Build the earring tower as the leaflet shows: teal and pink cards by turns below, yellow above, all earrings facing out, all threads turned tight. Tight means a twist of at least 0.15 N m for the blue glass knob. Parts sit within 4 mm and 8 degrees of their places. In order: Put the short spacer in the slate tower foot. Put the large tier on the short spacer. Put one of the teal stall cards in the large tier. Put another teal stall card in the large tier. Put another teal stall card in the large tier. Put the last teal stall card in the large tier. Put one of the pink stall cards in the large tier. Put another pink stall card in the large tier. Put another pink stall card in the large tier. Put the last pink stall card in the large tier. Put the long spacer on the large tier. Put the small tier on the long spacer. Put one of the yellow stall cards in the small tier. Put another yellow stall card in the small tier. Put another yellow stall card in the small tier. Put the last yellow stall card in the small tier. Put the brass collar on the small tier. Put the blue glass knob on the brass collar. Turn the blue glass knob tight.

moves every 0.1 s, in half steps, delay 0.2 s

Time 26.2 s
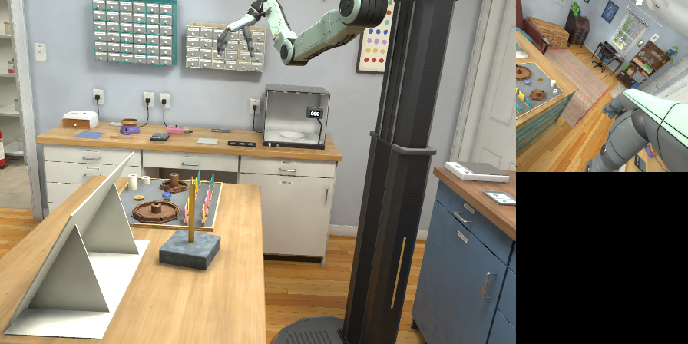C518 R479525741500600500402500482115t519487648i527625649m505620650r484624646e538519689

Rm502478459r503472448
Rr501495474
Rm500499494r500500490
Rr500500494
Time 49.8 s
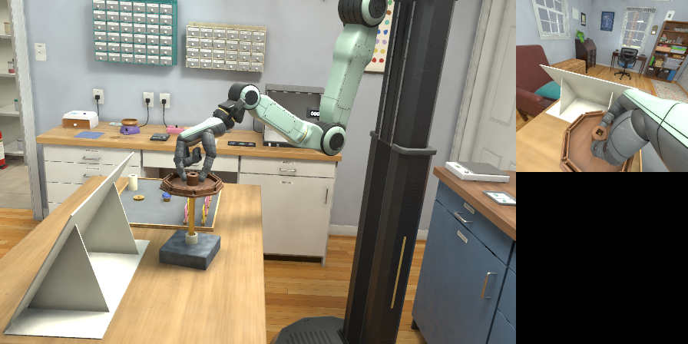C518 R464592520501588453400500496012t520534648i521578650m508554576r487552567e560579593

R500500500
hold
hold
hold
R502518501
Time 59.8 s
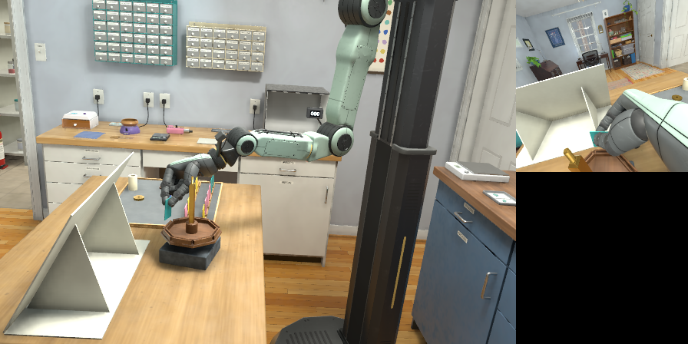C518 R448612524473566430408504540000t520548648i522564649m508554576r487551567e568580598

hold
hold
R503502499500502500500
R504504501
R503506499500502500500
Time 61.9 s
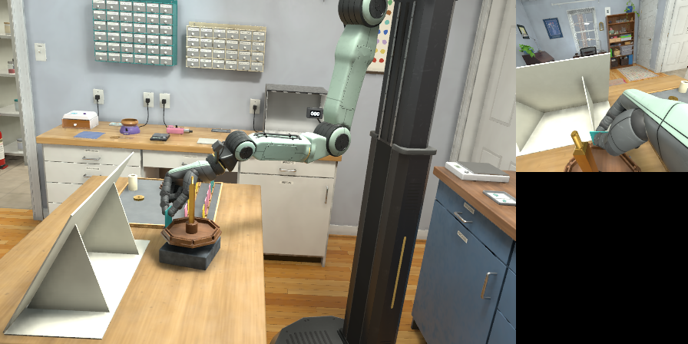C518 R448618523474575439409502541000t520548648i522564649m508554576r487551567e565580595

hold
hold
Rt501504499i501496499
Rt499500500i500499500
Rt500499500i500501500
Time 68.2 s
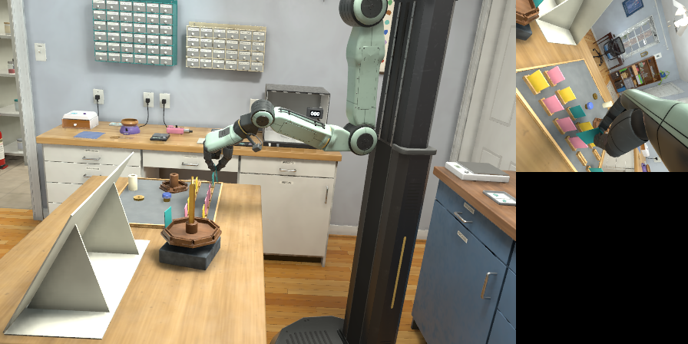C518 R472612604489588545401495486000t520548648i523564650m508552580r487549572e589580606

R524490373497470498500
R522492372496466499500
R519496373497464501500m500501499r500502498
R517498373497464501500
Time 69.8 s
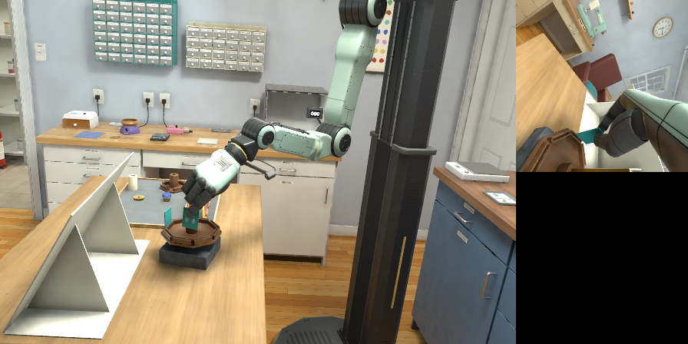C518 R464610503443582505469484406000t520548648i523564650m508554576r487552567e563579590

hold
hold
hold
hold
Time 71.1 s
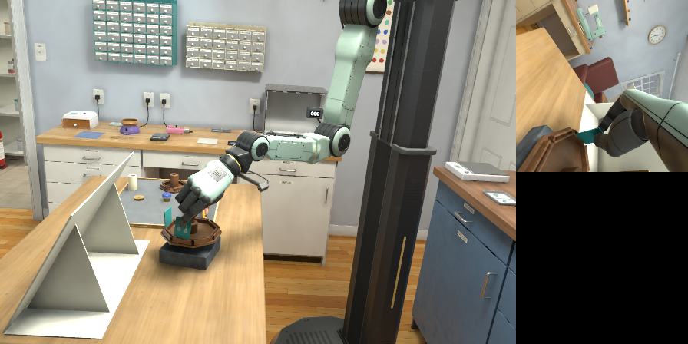C518 R461615503440580500471478407000t520548648i523564650m508554576r487552567e564579591

R503502499499500497500
R497502501498500492500
R492500502496500488500
R492502502497500486500
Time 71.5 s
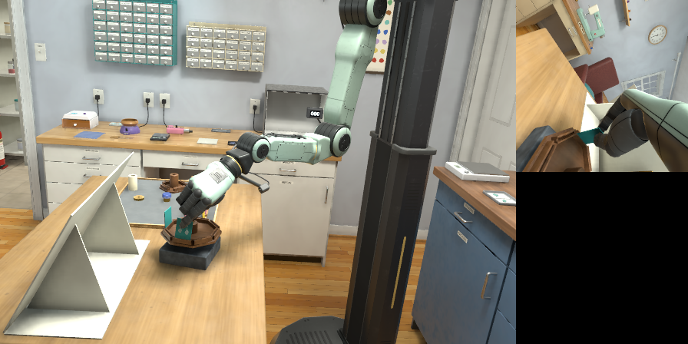C518 R462616503440580500471479407000t520548648i523564650m508554576r487552567e564579591

R493504503499500487500
R494506501498500492500
R497508501
R500506500
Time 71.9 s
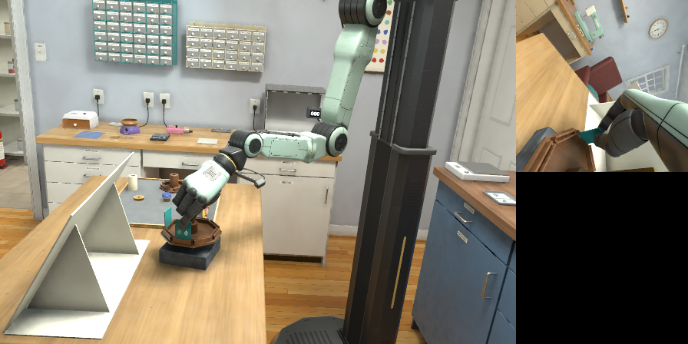C518 R461617503448586499469480407000t520548648i523564650m508554576r487552567e561578589

R500502500
hold
hold
hold
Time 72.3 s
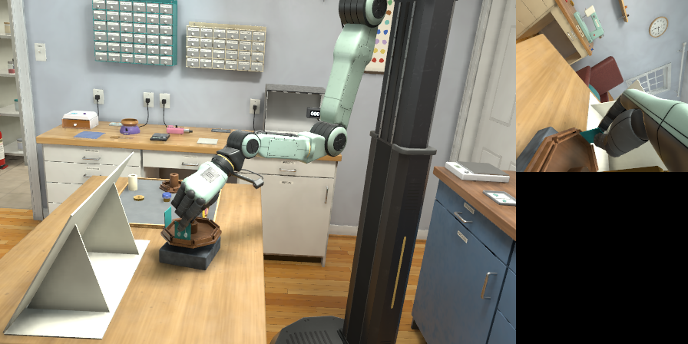C518 R460618503450586498469480407000t520548648i523564650m508554576r487552567e560578589

hold
Rt501504499i501496499
Rt500501500i500499500
Rt500499500i500501500
hold
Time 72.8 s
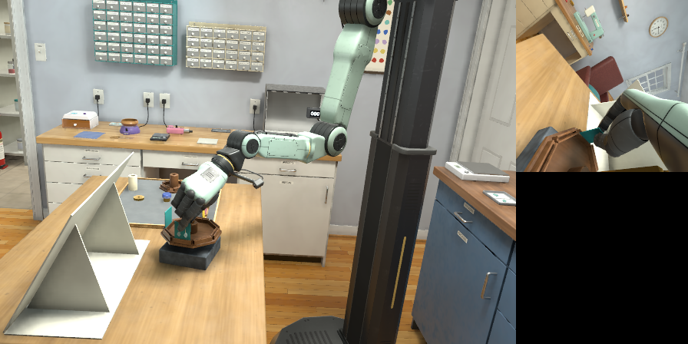C518 R460618503450586498469480407000t520548648i523564650m508554576r487552567e560578589

Rt500499500i500501500
Rt500499500i500501500
Rt500495500i499505500m500500501r500500501
Rt500494500i499506500m500500502r500498505
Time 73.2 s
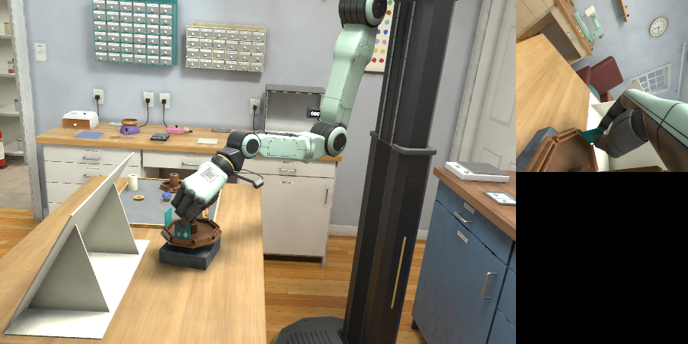C518 R460618503450586498469480407000t520546648i523566650m508554576r487552567e560578589

Rm500499508r500496508
Ri499503500m500499505r500497508
R500490500m500499508r500499506
R502472501m500500506r500500505
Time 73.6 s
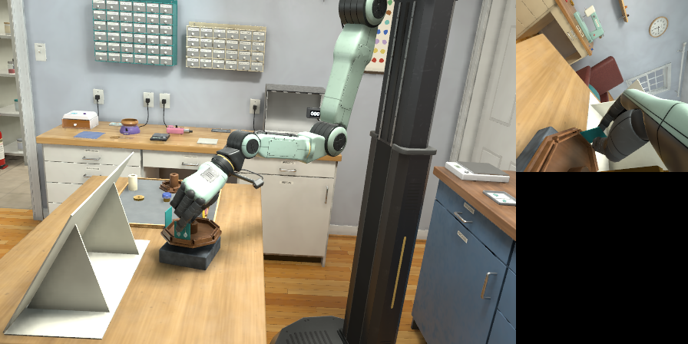C518 R460618503450586498469480407003t519540648i522572650m508553581r487549573e560578589

R517466504499508504500t500496501i499504500m500500506
R543474512500520507500t500492501i499507500
R559484524500530510500t500490500i499510500
R554494537500536507500t500489500i499511500
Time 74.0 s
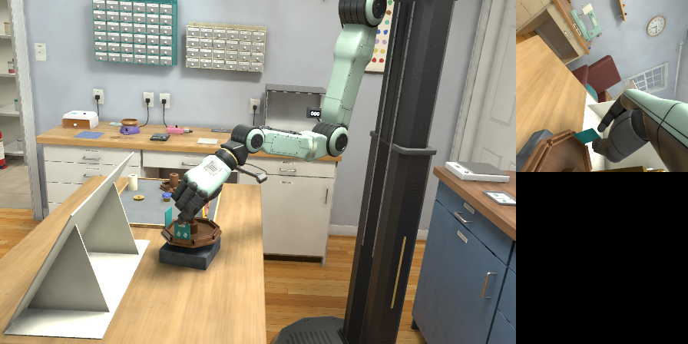C518 R462614503449586499467479408005t519539648i521573650m508553588r487548579e562579590

R543502547501538506500t500490500i499510500
R538504550501540506500
R536508568502550504500
R530510594502562501500
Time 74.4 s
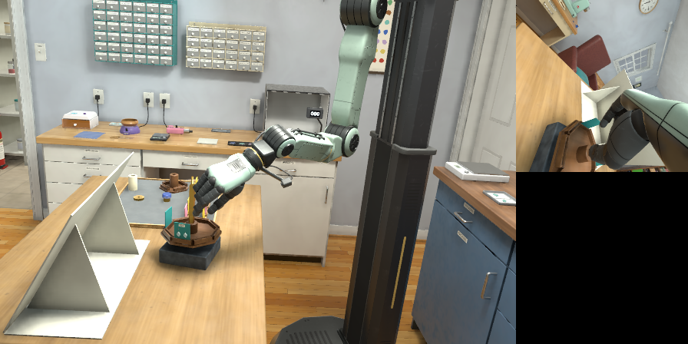C518 R474612513446583515443476422026t519525649i520588650m508553589r487549580e572581597

R521510611498568499500
R511510622498570496500
R501512629497572493500
R492512632496572492500
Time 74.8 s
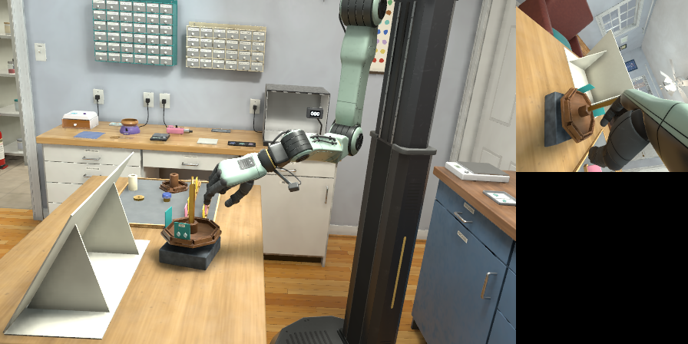C518 R481614536458583536413475456028t519523649i520589650m508553589r487549580e577581602

R486512634496570492500
R483510634495568494500
R480508632491566496500
R478506628489564498500
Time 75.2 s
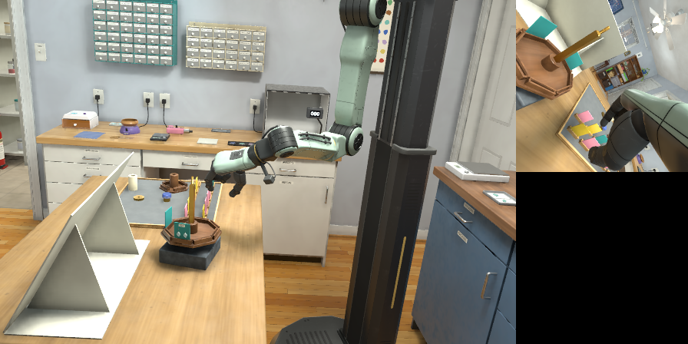C518 R480616565486587546402480508028t519523649i520589650m508553589r487549580e577581603

R477508625489560498500
R478508621489558498500
R476506620488558499500
R476506620489556502500
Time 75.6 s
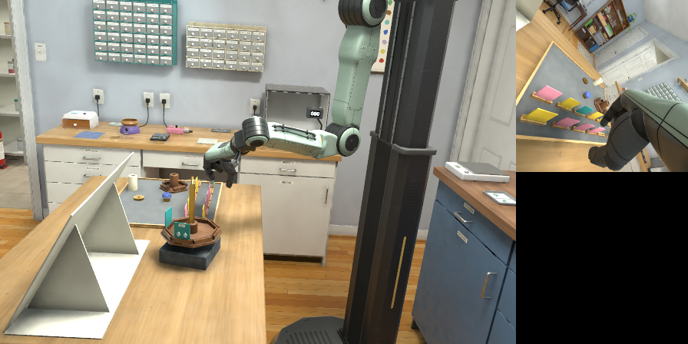C518 R477618593508592539417485553028t519523649i520589650m508553589r487549580e574581601

R476506620489554505500
R476506624488556507500
R476508624488558507500
R476510620489556509500
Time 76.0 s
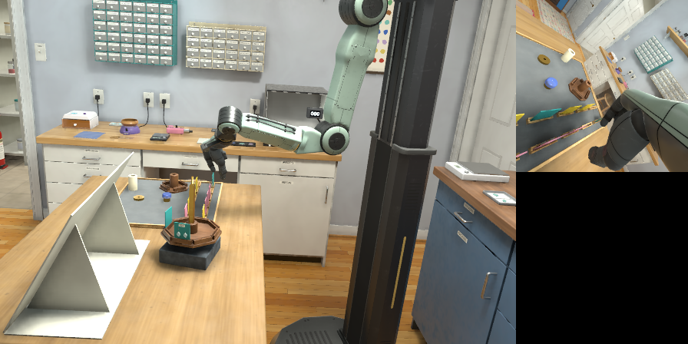C518 R473620616519595524443491581028t519523649i520589650m508553589r487549580e565580600

R480510610490552510500
R486514592492544509500
R489518570495534507500
R494524544497522505500
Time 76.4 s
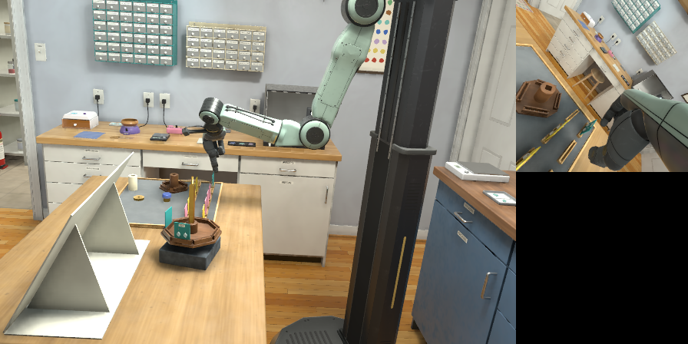C518 R467622643519598504487498599028t519523649i520589650m508553589r487549580e551577605

R498528518
R501522503502502501500
R500510500
R500502500
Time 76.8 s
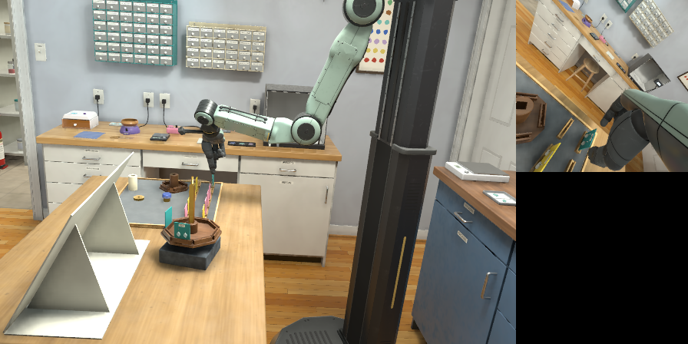C518 R466628651517599499500501600028t519523649i520589650m508553589r487549580e546576608

hold
hold
hold
R498512499
R498522499
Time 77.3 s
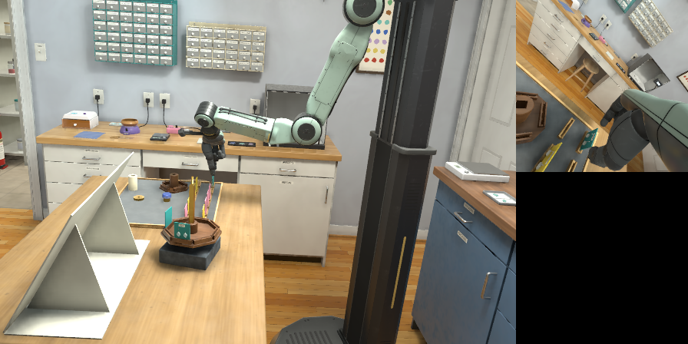C518 R466629651516599500500500600028t519523649i520589650m508553589r487549580e546576608

R500524500502498501500
R500520500t500503500i500498500
Rt500502500
R500502500t500503500i500498500m500500499r500500499
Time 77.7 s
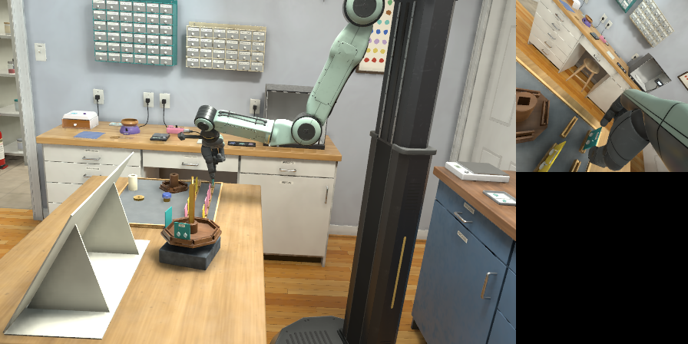C518 R466632651516599500500500600028t519523649i520589650m508553589r487549580e546576608

Rm500500501r500500501
Ri500499500r500500501
Rt500502500i500498500m500500499r500500499
R500496500t500501500m499500500r500500499
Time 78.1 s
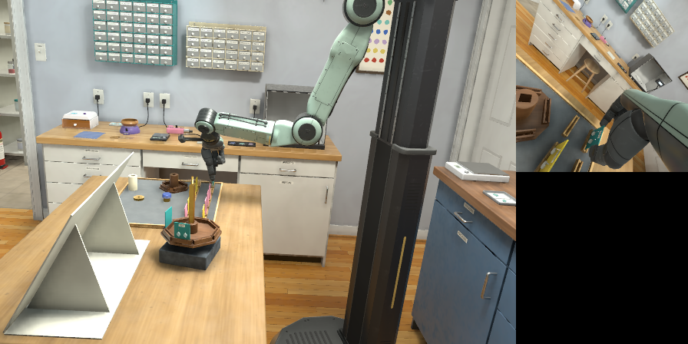C518 R466634651516599500499500600024t519526649i520587650m508552589r487548580e546576608

R500482500t500502500i500498500
R501466496500498500500m500500499r500500499
R505462475500484500500t500503500i500498500m500500498
R515466447499468497500i500497499m500500498r500500498
R523472417501450496500
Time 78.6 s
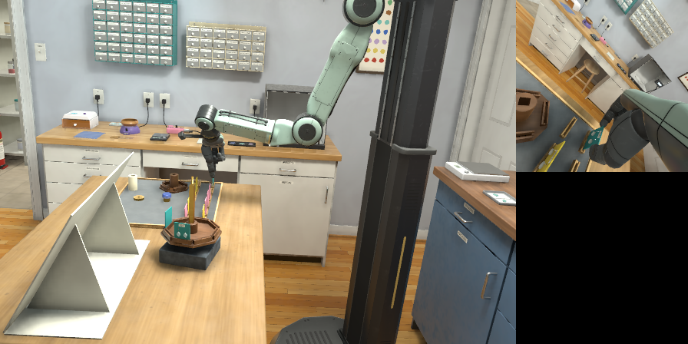C518 R466630651516599501499500600023t520527649i520586650m508552589r487549579e547576608

R527476393502434497500m500500499
R529480379502426497500i500498500
R531482373503422495500t500503499
R529484372504422498500
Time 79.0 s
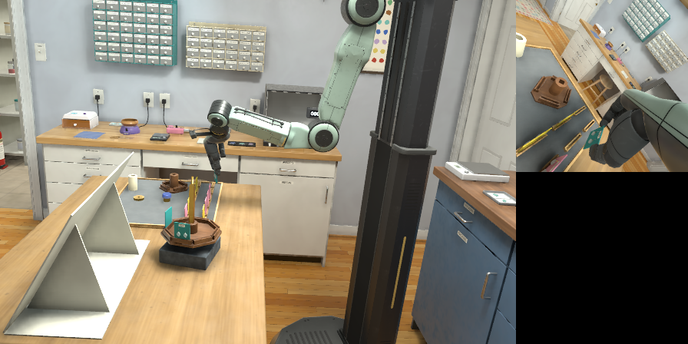C518 R470623634516598508463499593022t520527649i520586650m508552587r487549577e561580603

R528484374503422499500i500497500
R528484374502422501500
R527484373502422501500
R525484372499422502500
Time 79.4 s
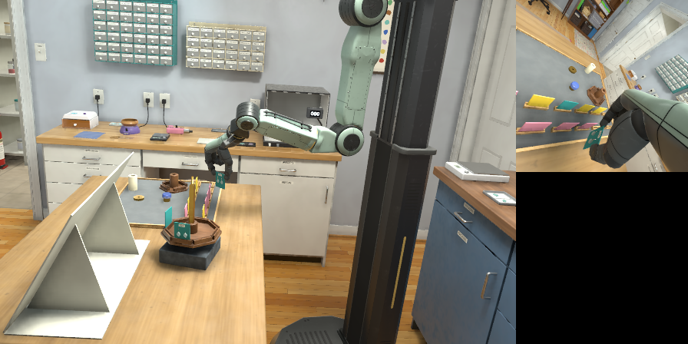C518 R476619606510597521417496555022t520528649i520586650m508552586r487549577e579581604

R524484373496420502500
R520484375496420502500
R515482375496420502500
R513480375494420501500
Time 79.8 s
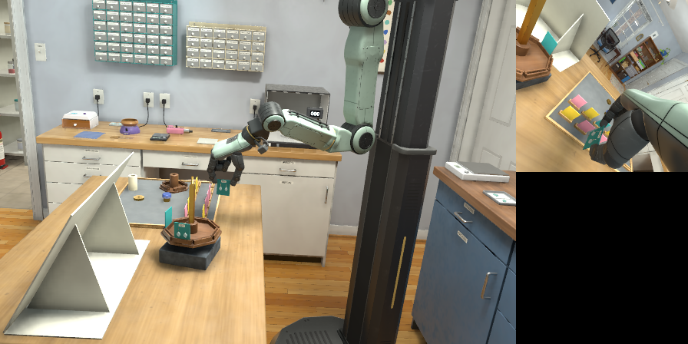C518 R481615578494597524400494498022t520528649i520586650m508552586r487549577e588580609

R508480375490420500500
R502482377488422499500
R498484380489424495500t500502500
R491486389490430493500
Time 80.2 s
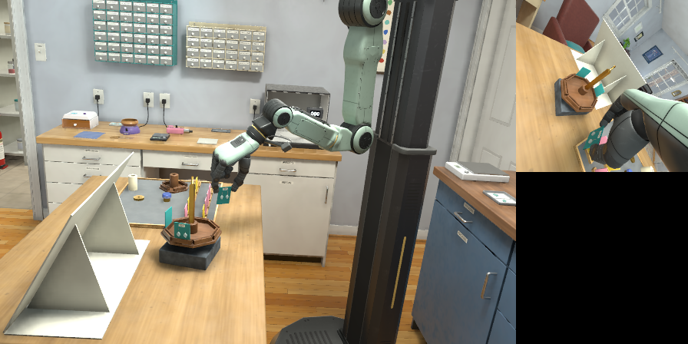C518 R484610550480597514419492441022t520528649i519586650m508552586r487549577e585581609

R486492403490438493500
R484500421490448490500
R485508441491462492500t500502500i500498500
R489518466495478494500m500500501
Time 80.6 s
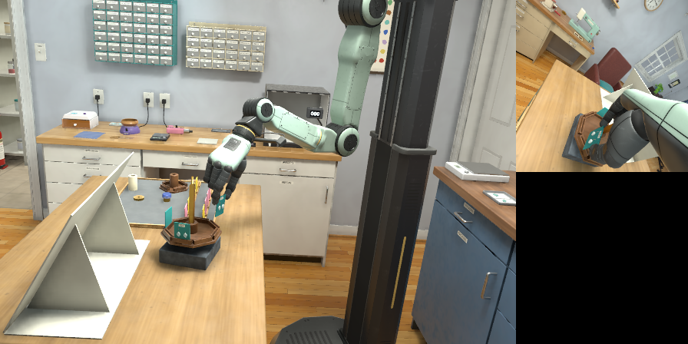C518 R482608525480598499460491409022t519528649i520586650m508552586r487549577e570581599

R496522485498490496500t500501500r500500501
R498514496
Rm500500501
R500502500497500501500
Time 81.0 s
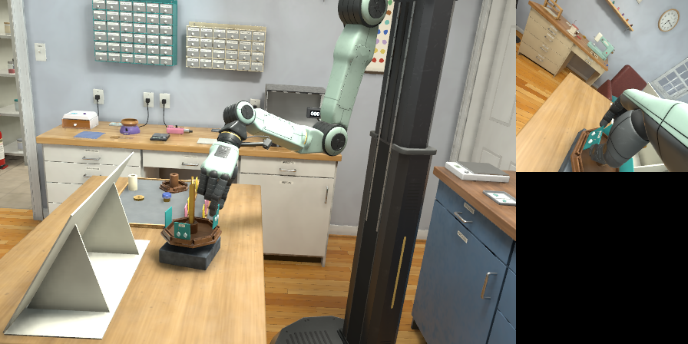C518 R480611516486599492478489403022t519528649i519586651m508552587r487549577e562579594

hold
hold
hold
R502504501498500499500r500500501
